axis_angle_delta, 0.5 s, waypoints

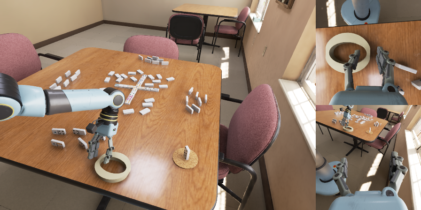R 356 -350 948, 37 88 -28, 92 -32 20, 104. L 319 362 774, -39 -31 -86, -63 78 1, 47. Camera 276 -134 1345, 40 71 -57, 89 -46 4

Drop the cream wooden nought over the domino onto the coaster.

right position: 0.0 0.0 0.0
left position: -0.1 0.0 -0.2; rotation: 0.85 -0.53 0.05 0.2; gripper: 0.7
